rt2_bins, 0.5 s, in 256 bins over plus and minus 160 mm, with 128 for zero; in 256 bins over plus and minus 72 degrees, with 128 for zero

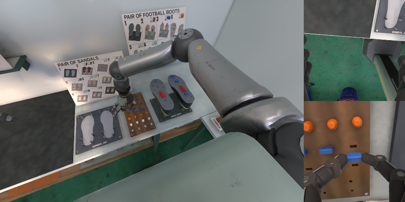R 543 -23 51, 0 4 -100, 1 100 4, 18, tips 0 -19 144, 23 92 138, 0 17 146, -23 92 138. L 453 425 332, 0 0 -100, 0 -100 0, 126, tips 0 76 145, 23 -74 147, 0 -74 147, -23 -74 147. Base. Head -21 53. Camera 125 -25 660, 56 -22 -80, -36 -93 0

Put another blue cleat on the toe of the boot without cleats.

0 138 104 210 128 128 128 248 128 128 128 128 125 130 128 129 128 128 127 129 128 128 128 128 128 128 0 128 128 128 128 128 128 128 128 128 128 128 128 128 128 128 128 128
